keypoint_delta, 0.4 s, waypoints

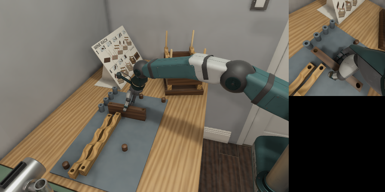R -106 583 686, -41 81 -42, 11 50 86, 44, tips 15 18 124, 21 76 125, 4 76 125. Base. Camera 1403, -2 60 80, 100 3 0

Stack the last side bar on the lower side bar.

R500504500501504508499496493t500505500i500496500m500495500 B500500500
